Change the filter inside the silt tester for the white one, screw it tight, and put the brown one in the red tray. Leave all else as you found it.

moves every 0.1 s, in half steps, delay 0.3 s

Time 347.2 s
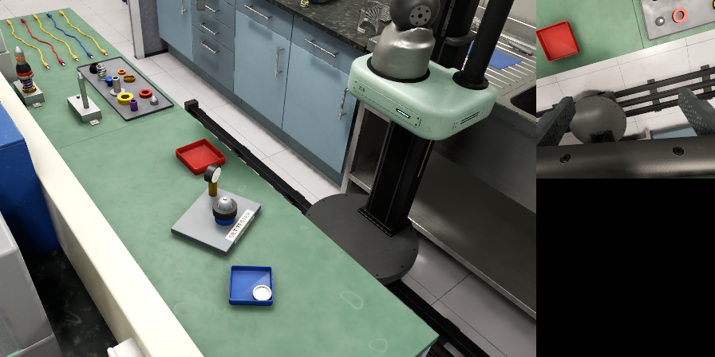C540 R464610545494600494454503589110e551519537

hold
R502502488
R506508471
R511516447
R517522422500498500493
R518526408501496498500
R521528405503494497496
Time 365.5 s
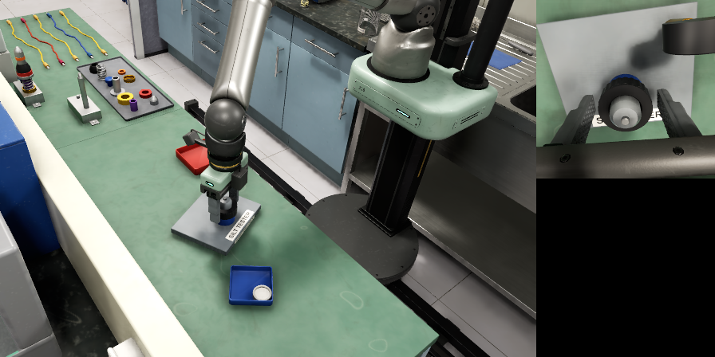C540 R493682436500600500556500583066e516568504

R500498500501606498500
R500500500501608498500
R501500498500608500500
R500500500500606500500
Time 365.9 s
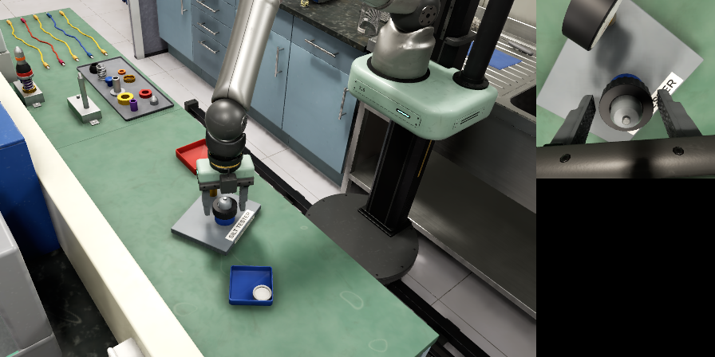C540 R493682436500600500599500515066e521563498

R499500502500606500500
R500498500500608500500
R500500500500608500500e522492474
R500500500500608500500
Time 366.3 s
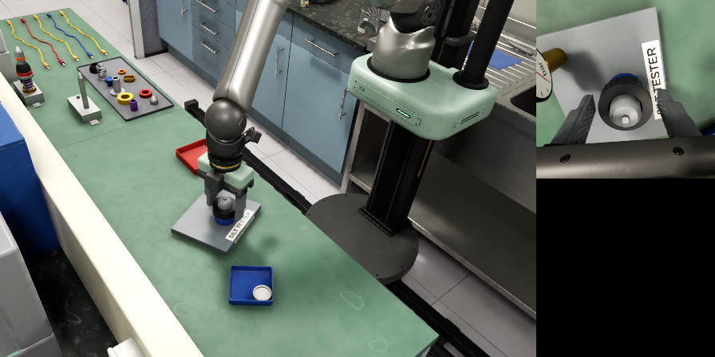C540 R493682436501600500577500437066e526560491

R500500500500608500500
R501500498500606500500
R500500500500606500500
R500500500500606500500
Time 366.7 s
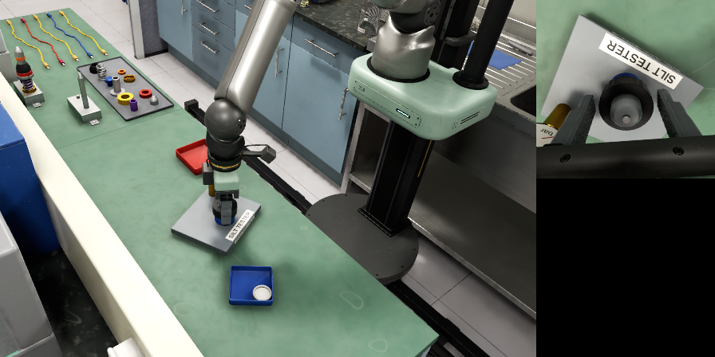C540 R493682436500600500505500400066e531558485

R500500500501606498500e525500474
R500500500501608498500
R499500502500608500500
R500500500500606500500
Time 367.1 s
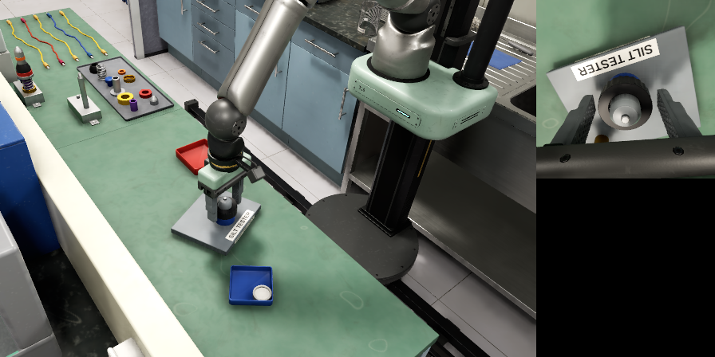C540 R493682436500600500429500429066e538557478

R500500500500606500500
R500500500502602501500e526506475
R500500500502592501500
R500500500500556500500
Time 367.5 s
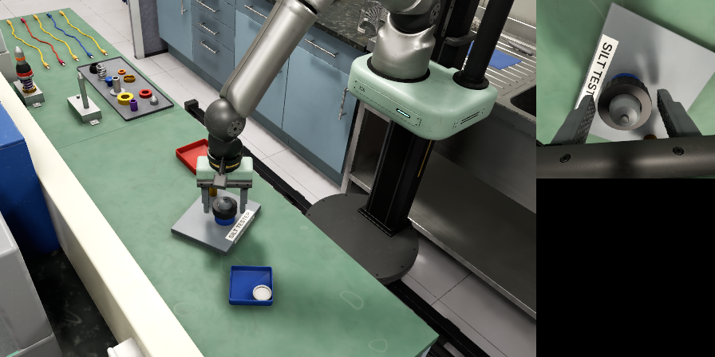C540 R493682436501600500400501505066e544558472

R501500498500518500500
hold
R500500500500498500460
R500500500500498500460
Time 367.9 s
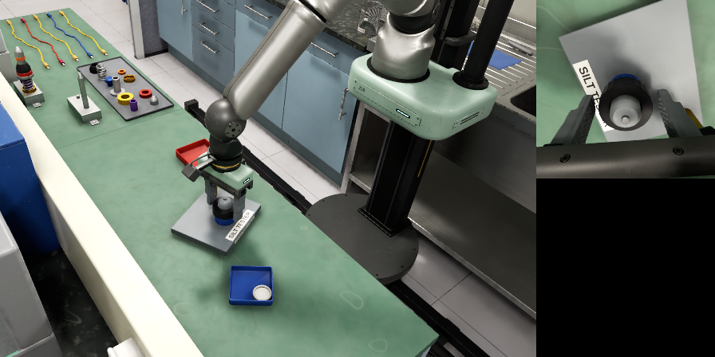C540 R493682435500600500423500564066e549559467

R502500501500500500460
R500500500500500500490
R502500501500492500490
R502500501500458500490
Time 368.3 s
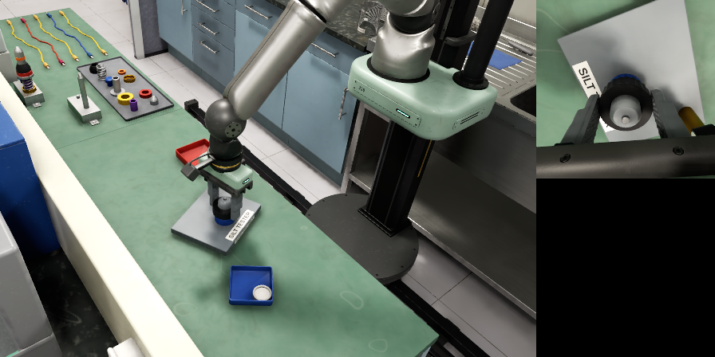C540 R493682436500600500423500564052e549559467

R502500501500420500500
R502500501500402500500
R500500503500394500500
R499500502500392500500
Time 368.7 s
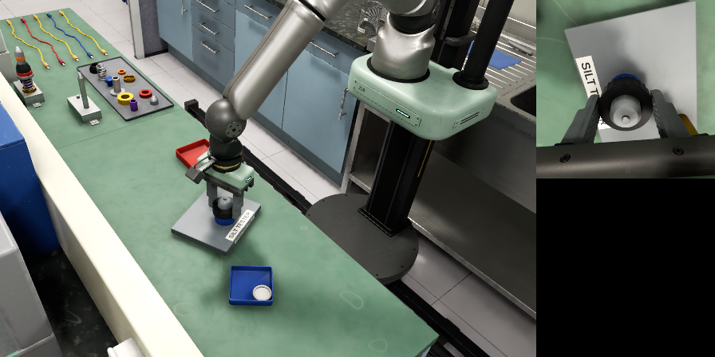C540 R493682435500600500411500546052e548559468

R499500502500390500500
R499500502500390500500e467498535
R499500502500392500500
R499500502500392500500
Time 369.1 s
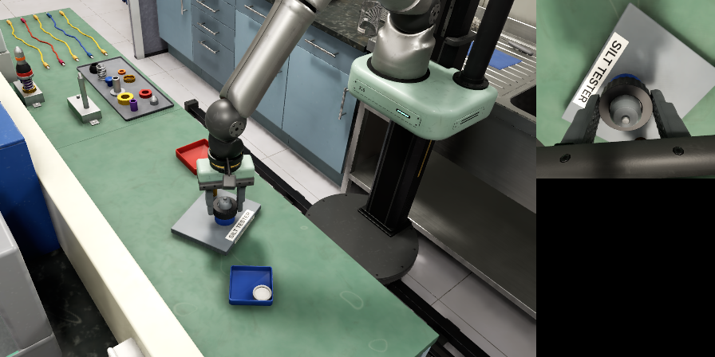C540 R493682435500600500406500467052e542557474

R499500502500394500500
R499500502500394500500
R497500500500392500500
R497500500500392500500
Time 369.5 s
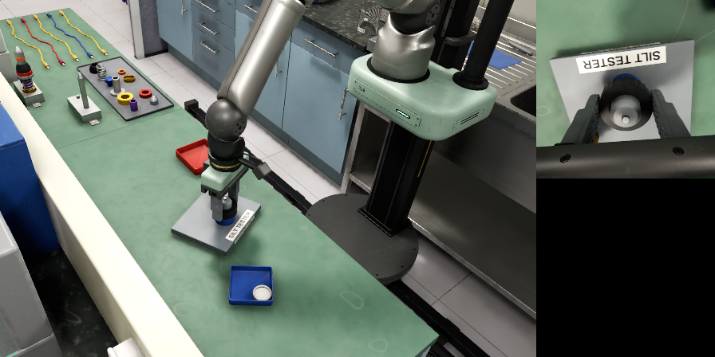C540 R493682436500600500462500408052e536557481

R497500500500392500500e469510534
R497500500500392500500
R498500499500392500500
R498500499500394500500
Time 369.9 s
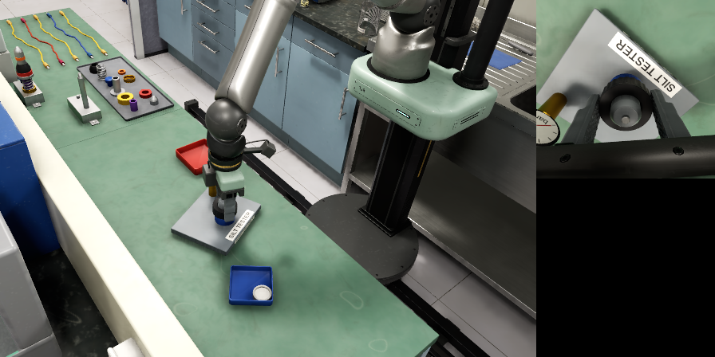C540 R493682436500600500543500410052e530558487

R498500499500394500500
R498500499500392500500
R498500499500392500500e474522533
R498500499500392500500
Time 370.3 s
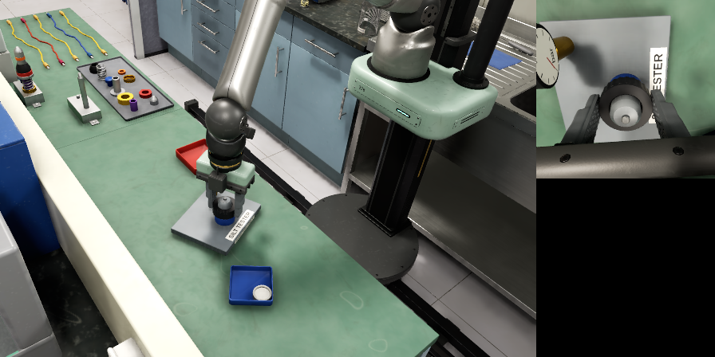C540 R493682436500600500596500471052e524561494

R500500500500392500500
R500500500500392500500
R500498500500392500500
R500498500500394500500
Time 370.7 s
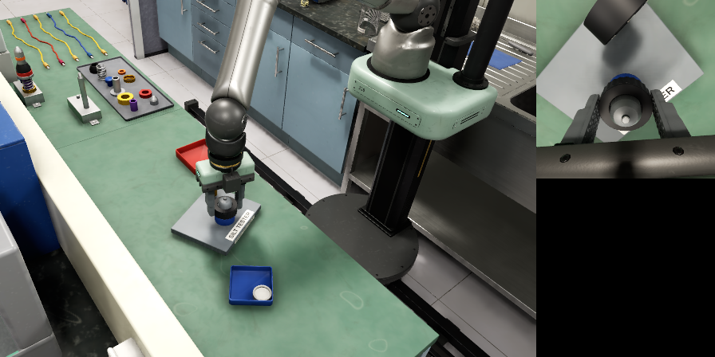C540 R493682436500600500586500551052e519565500

R500496500500394500500
R501498498500396500500e483524523
R500498500500408500500
R502498501500444500500
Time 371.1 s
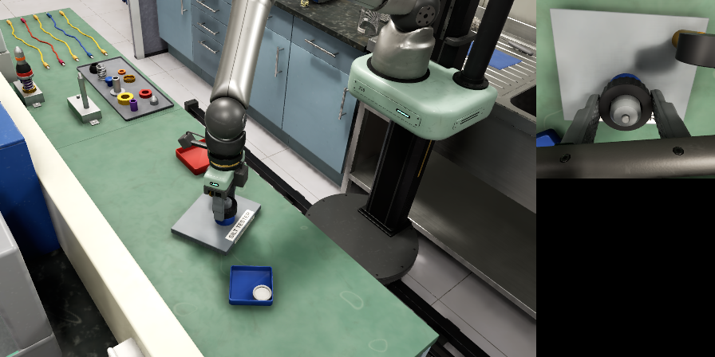C540 R493681436500600500520500598052e515569505

hold
hold
hold
R500482500
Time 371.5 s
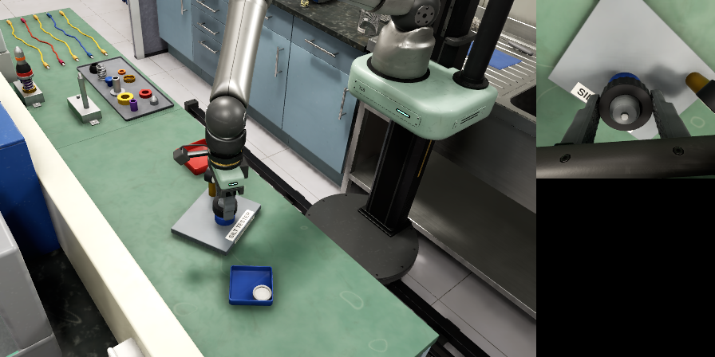C540 R493681436500600500466500594052e513573509

R500462500
R500448500
R506448500
R527464502501498498500
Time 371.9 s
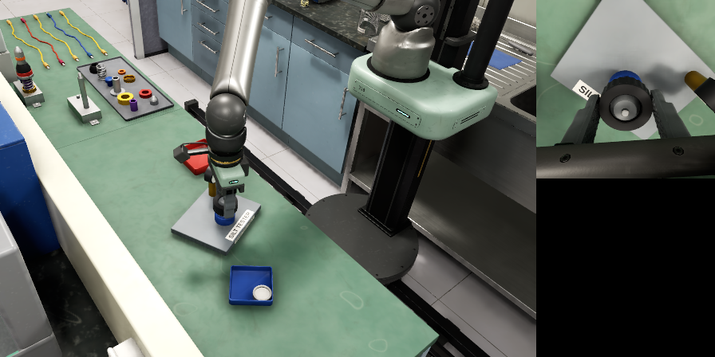C540 R493678436500600500466500594052e513572510

R551488504e508478509
R573510507500498500500
R584528509
R587542506500498500500
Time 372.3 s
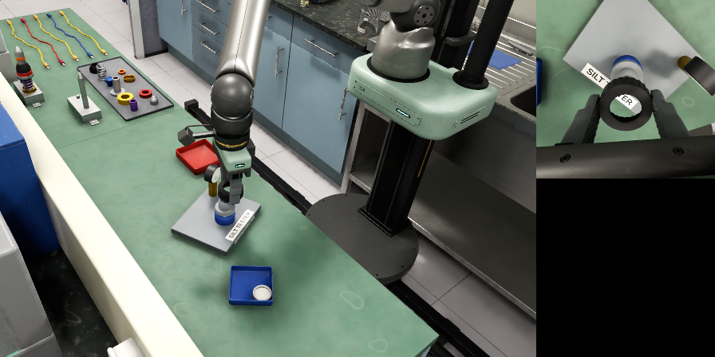C540 R498669436500600500465500594052e515565511

R577554505
R559564505500498500500
R539570504
R520558501500498497500e491534482
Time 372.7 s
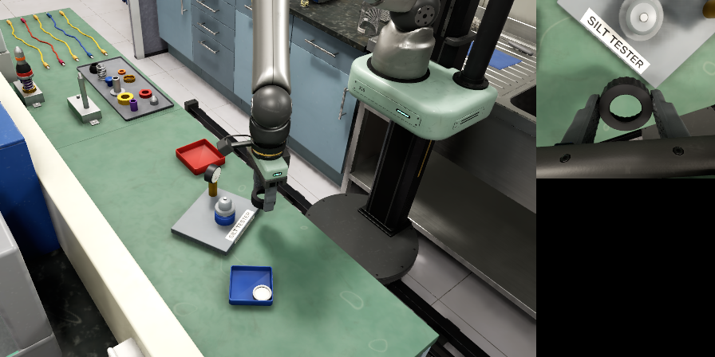C540 R516676438500600500464500593052e517561509

R506538500e491528492
R500524500e495518493
R500518500e497512495
Re500504497
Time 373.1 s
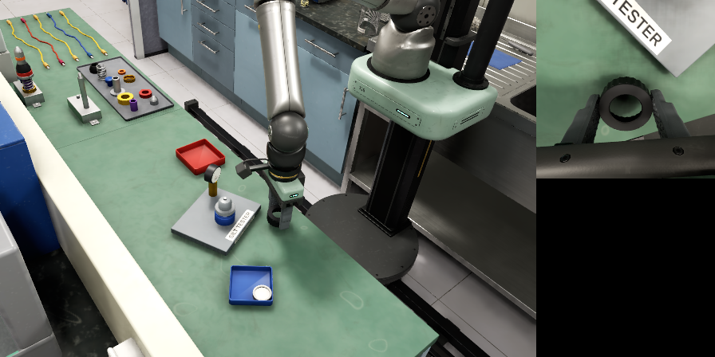C540 R523689438501600500463500593052e517567503

hold
hold
hold
R500504500
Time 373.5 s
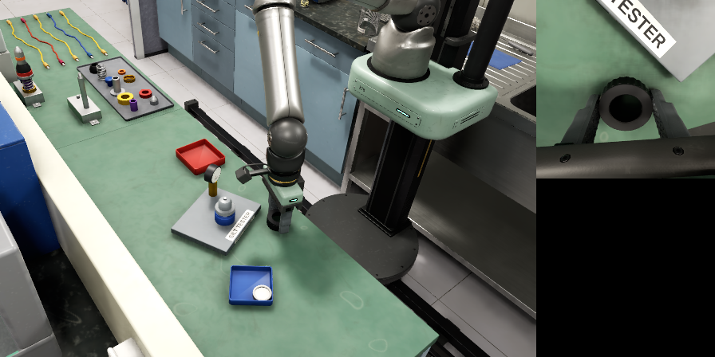C540 R523692438501600500463500593052e517569502

R500502500500500500514
hold
R500500500
hold
R500496500
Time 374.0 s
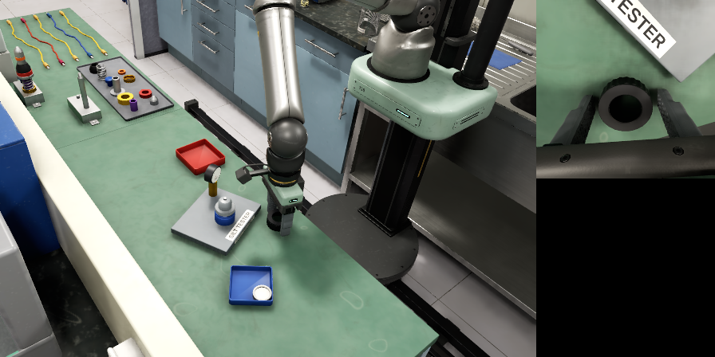C540 R523692438500600500463500593066e517569502

R500484500
R500470500499498502496
R497460500495496509500e512462510
R493456499490494518493e522446508
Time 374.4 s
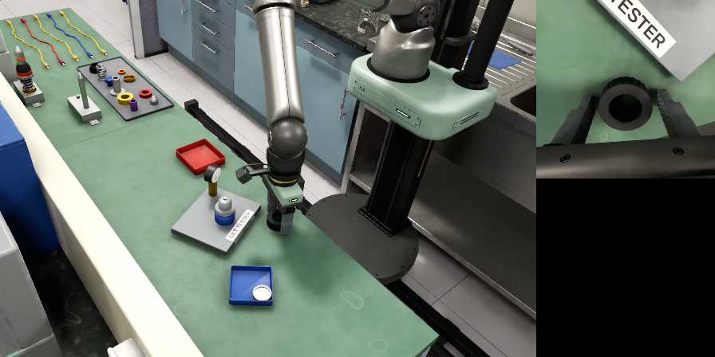C540 R523691438501600500463500593066e517569502

R487456497488492524500e531438500
R483456496485492527495e538436496
R478460495484490528500e538444496
R473464498484490528497
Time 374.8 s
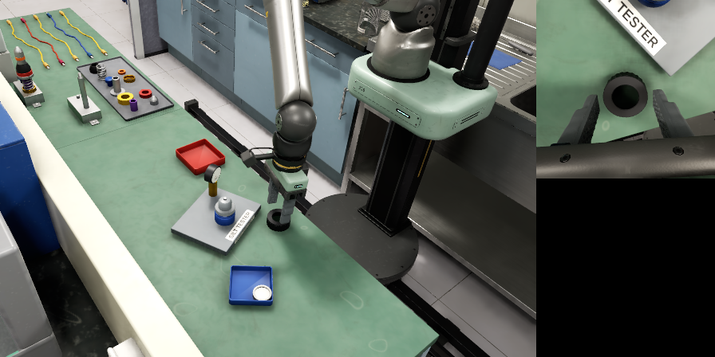C540 R522682438491599494459501591057e520560504

R467466498485490527500
R459470499485490527496
R450476500484490528500
R448482500484490528497
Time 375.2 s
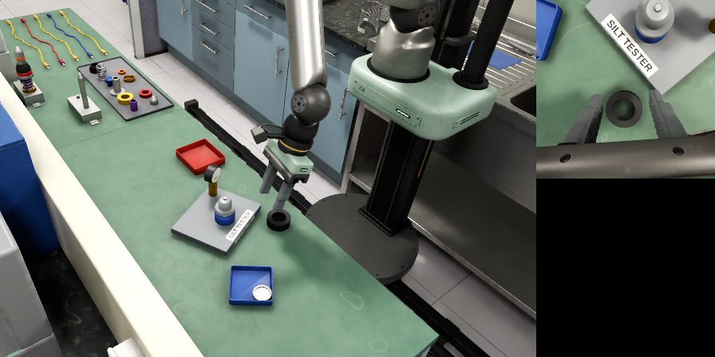C540 R516674437471594481452503588049e528548503

R449486498484490528500
R452490498484490528497
R459492499485490527500
R466496497486492522500
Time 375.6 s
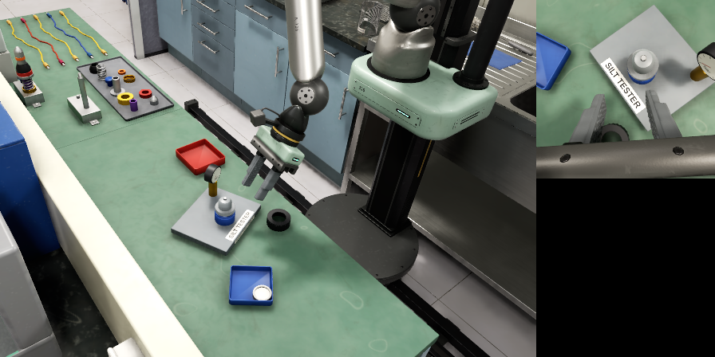C540 R506669437455583467445503583042e527546508

R469502497490494518500
R471506497491496513500
R483506499495498509500
hold
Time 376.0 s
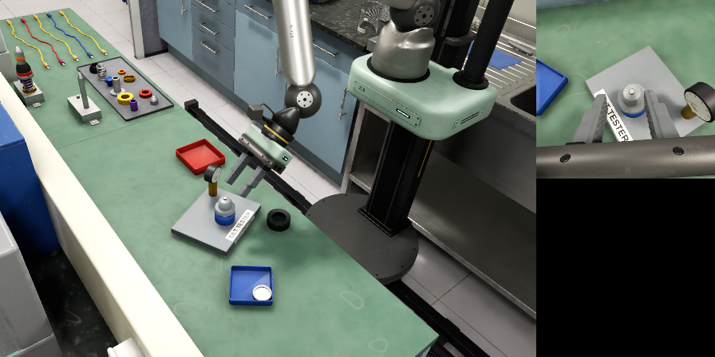C540 R497667437443569456439501579039e521552514

hold
hold
R497514495
R494526492
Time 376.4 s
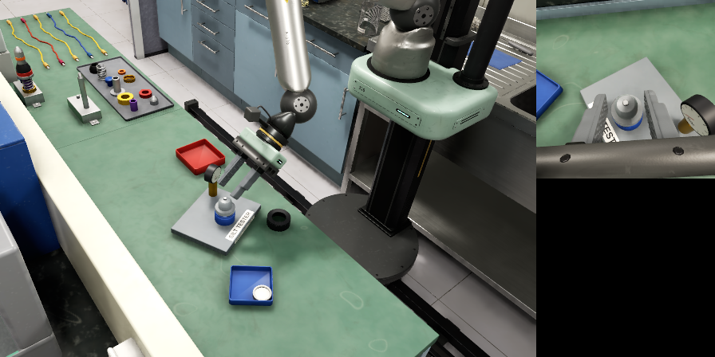C540 R494668436440565453438500579039e518556515

R492528494
R494522495
R495520496
R497516497
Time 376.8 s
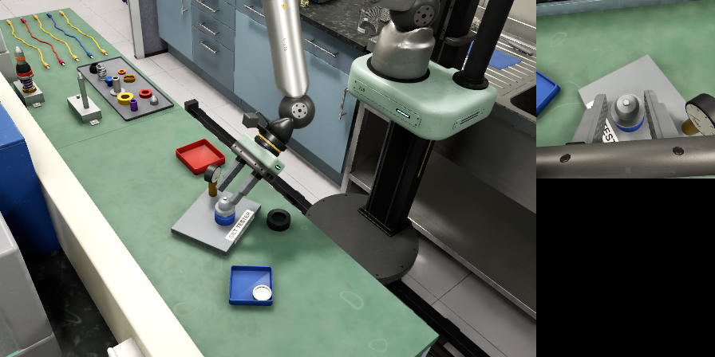C540 R493672435440565453438500579039e517559514

R498510499
hold
hold
R500498500500500500497
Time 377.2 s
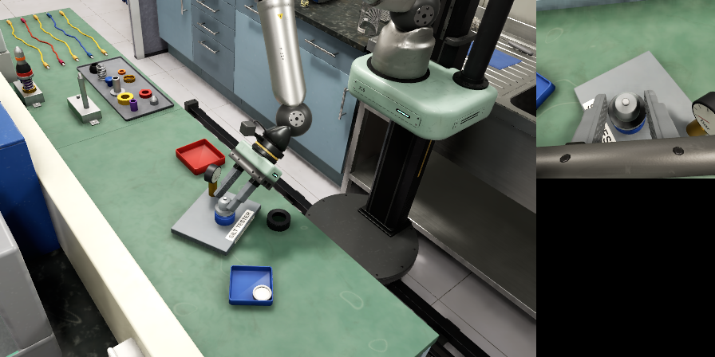C540 R492676435440565453438500579039e515563513

hold
R500500500500500500497
hold
R500500500500500500497
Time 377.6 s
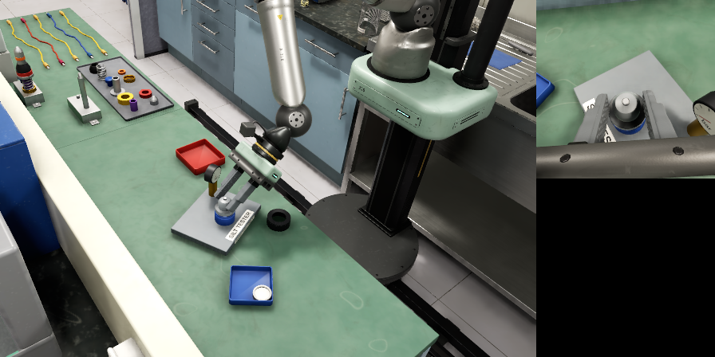C540 R492676434440565453438500579036e515564512

hold
R500500500500500500497
hold
R500500500500500500497
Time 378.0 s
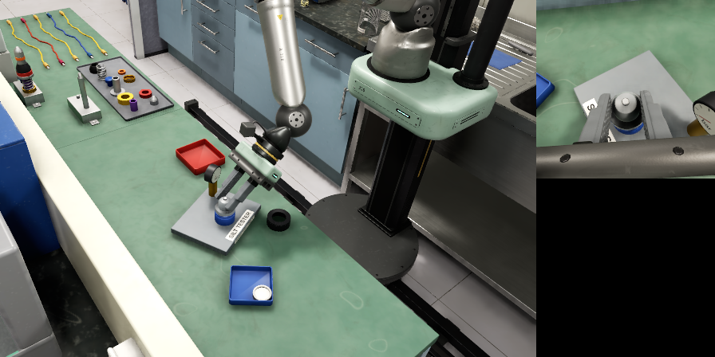C540 R492676434440565453438500579030e515564512

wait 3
R499488502e500490513
R500476500500498500500
R512474492500494500500
R528480479500490500500
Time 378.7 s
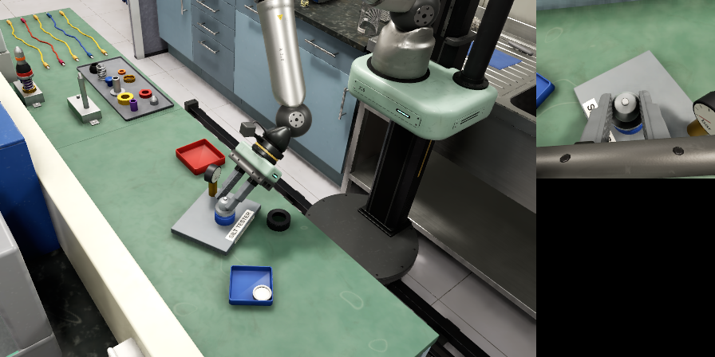C540 R492676434440565453438500579028e515564512

R548496462500484500500
R564516450500480500500
R568536445500480500500
R561548450500480500500
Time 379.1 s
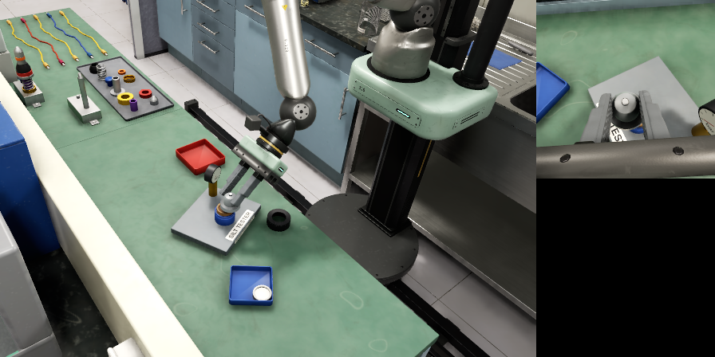C540 R496671431443565450434500575028e517560513

R541554467500482500500e477566491
R521552484498486499500e447612552
R507540495e444630581
R500524500500498500500e462608575
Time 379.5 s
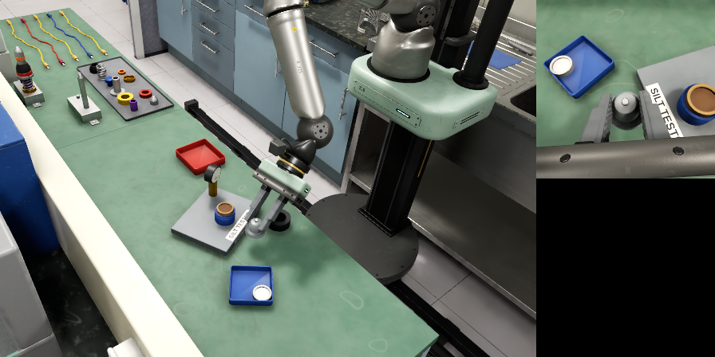C540 R511680420452565441423500563028e517567504

R500512500e481564547
hold
hold
hold
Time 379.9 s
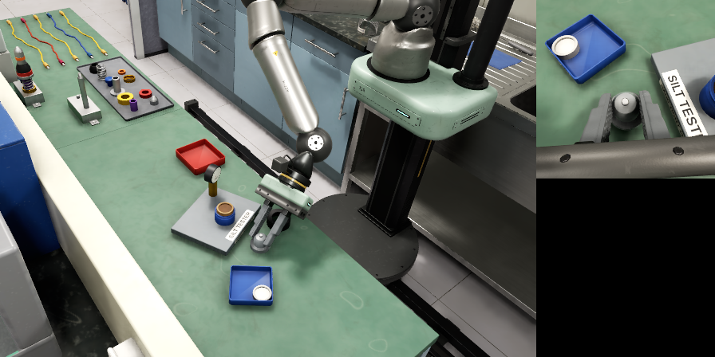C540 R512687419455565439420500560028e507591516

R499500502500500500511
hold
R500500500
hold
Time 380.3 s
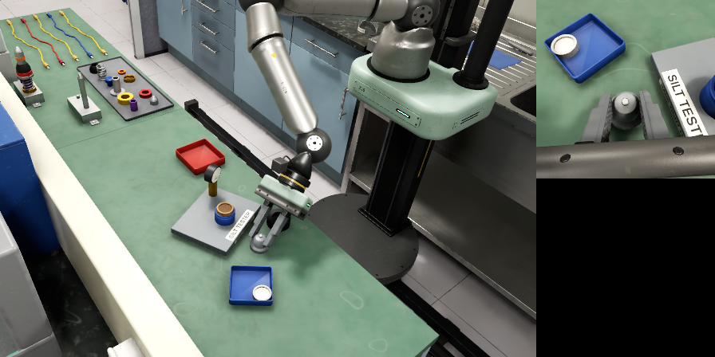C540 R512687419455565439420500560028e506594518

hold
R503486505
R508466509
R503452515500502500503
R493448523500508500505
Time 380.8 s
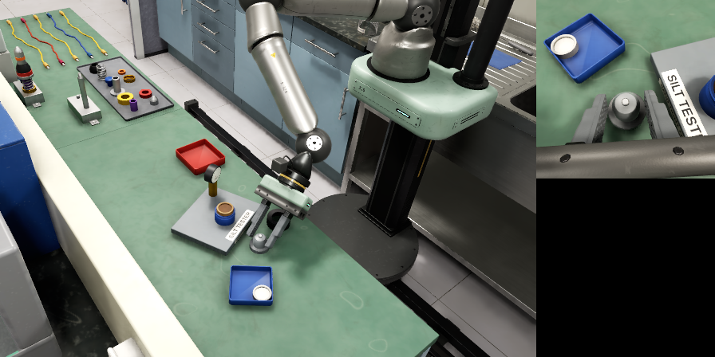C540 R512687419455565439420500560039e506594518

R474454533500514500500e502462531
R452462543500520500503e501470543
R437472549500524500500e501474543
R434478549500524500500
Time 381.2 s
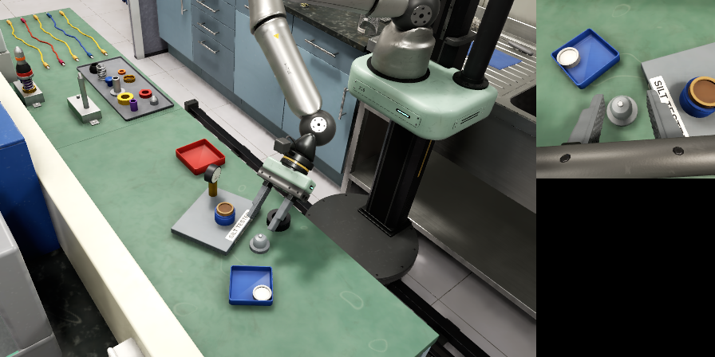C540 R512677424452565441422500563044e507584521

R443490539500520500500
R459502523500514500500
R478508510
R492504503
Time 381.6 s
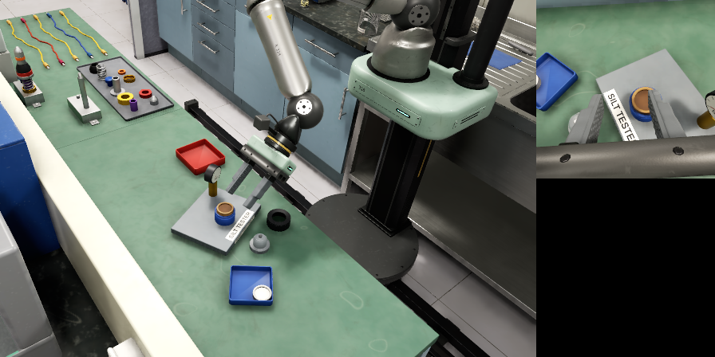C540 R498671434443565450434500575047e507578530

hold
hold
R498514496
R495526493
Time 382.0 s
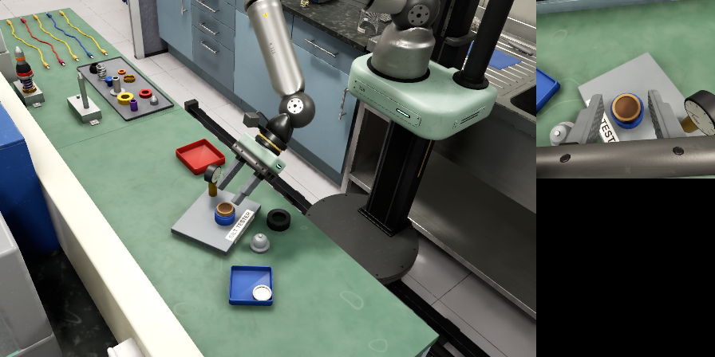C540 R494672436441565453438500578047e507578532

R495526493e494530495
R495522496
R495520496
R497516495
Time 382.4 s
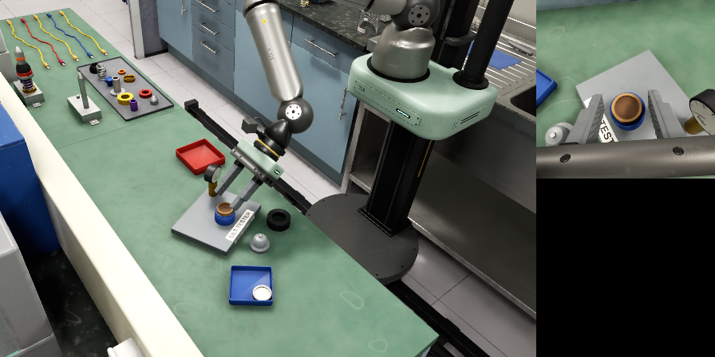C540 R493675435441565453438500578047e507580531

hold
R497502500
R499500502500500500497
hold
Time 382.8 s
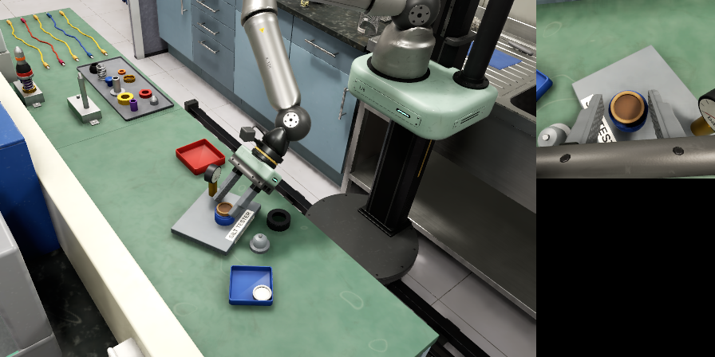C540 R492679434441565453437500578047e506585530

R500500500500502500497
hold
R500500500500500500497
hold
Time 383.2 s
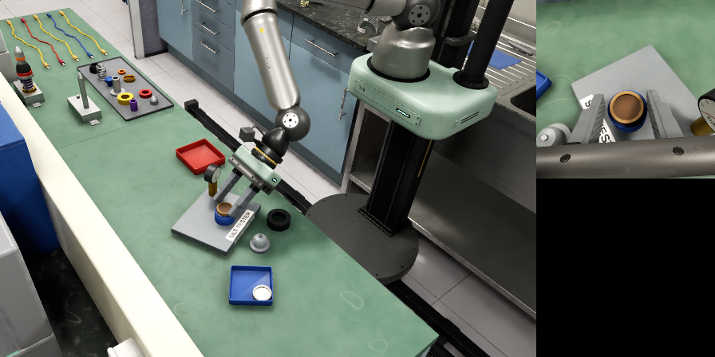C540 R492679434441565453438500578041e506585530

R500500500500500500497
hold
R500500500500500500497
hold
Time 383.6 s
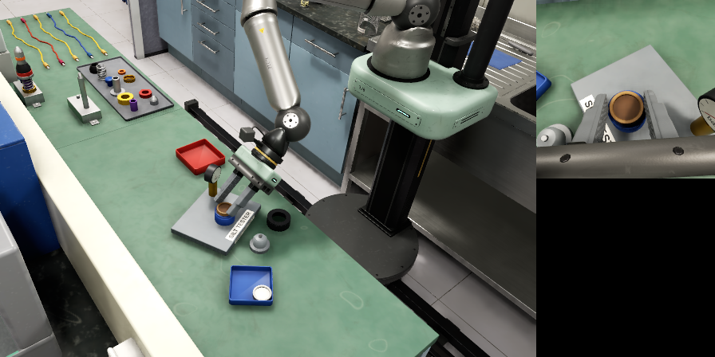C540 R492679434441565453438500578036e506585530

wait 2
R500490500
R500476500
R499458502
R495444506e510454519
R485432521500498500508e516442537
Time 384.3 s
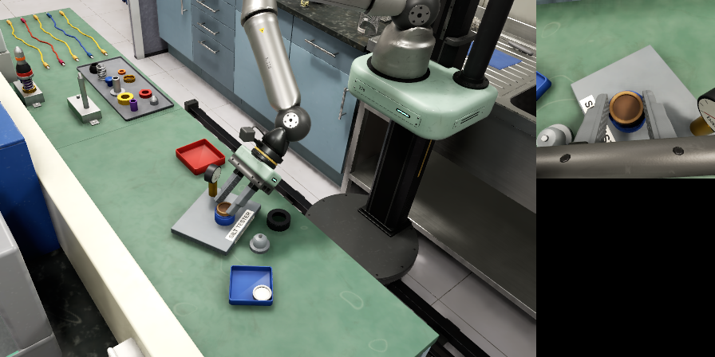C540 R492678434441565453438500578036e506584530

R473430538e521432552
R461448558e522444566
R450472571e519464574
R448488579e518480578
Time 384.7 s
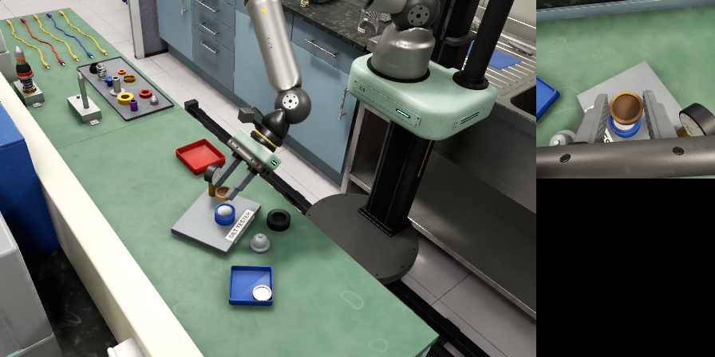C540 R490667437441565453438500578036e508574535

R454498584
R462500588
R470500590
R480502594e530508594
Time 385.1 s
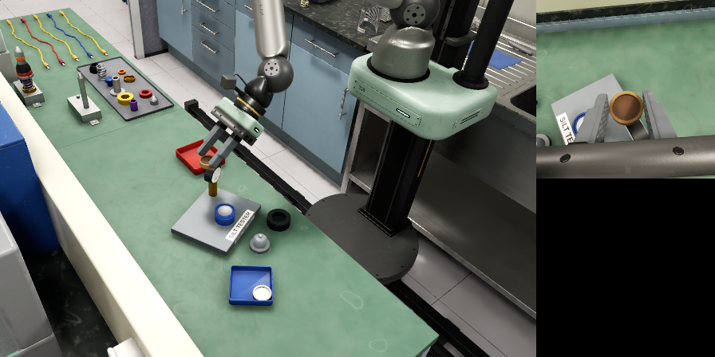C540 R480659452441565453437500578036e513564551

R488508595e532538614
R493524589e531570618
R493544579e528594606
R497566556500498500500e522620585
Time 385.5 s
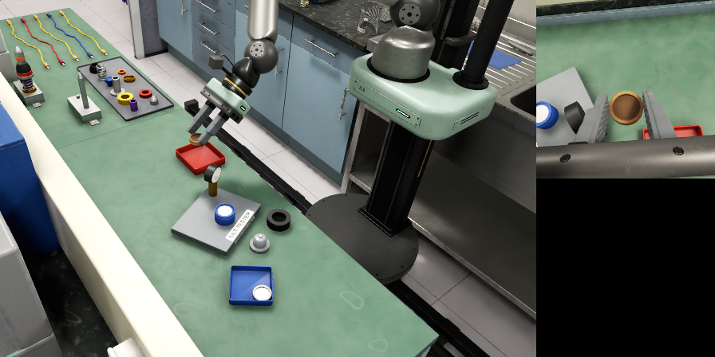C540 R473659472441565453437500578036e518563569

R498576533e519632567
R498566514e514614539
R500546506e510582519
R500524500
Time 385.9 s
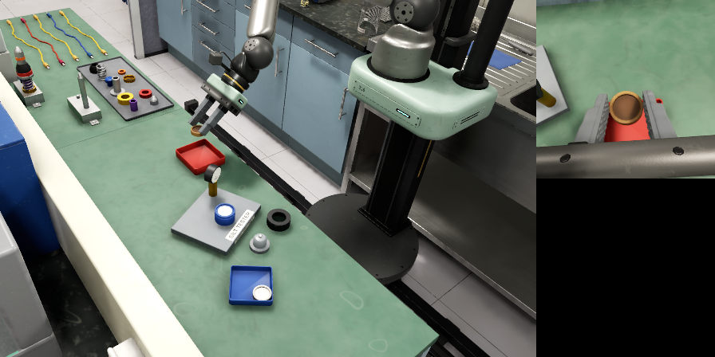C540 R472668489441565452437500577036e525583592

hold
hold
hold
R504516501e509532511
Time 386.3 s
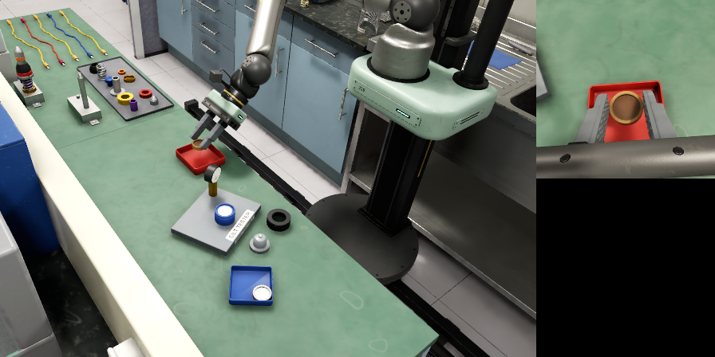C540 R472679491441565452437500577036e527602598

R509534502e517564514
R507536504e513554509
R504528501e507532504
R502522501
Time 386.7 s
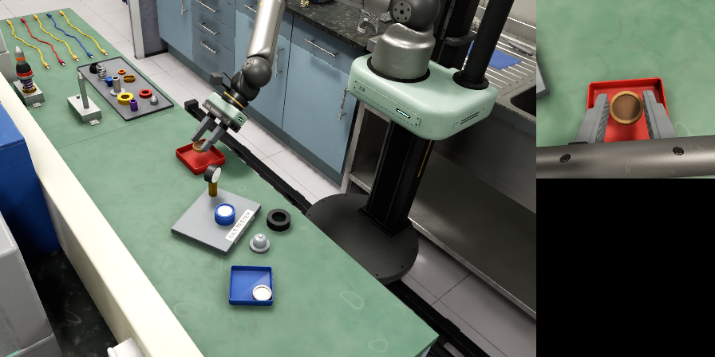C540 R473682491441565452437500577036e528605599

R502518501
R500510500
hold
R500500500
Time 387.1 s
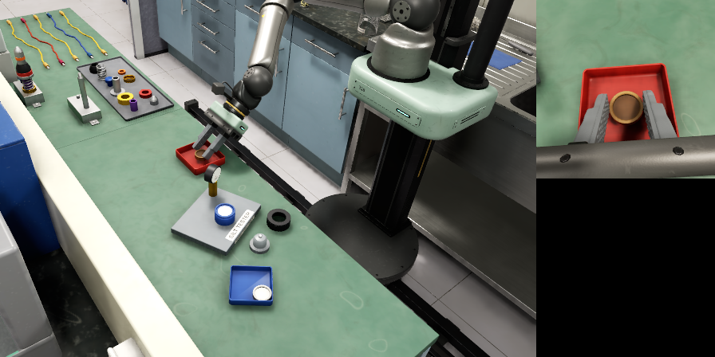C540 R473688491441565452437500577036e530614600

hold
R500500500500500500510
hold
hold
hold
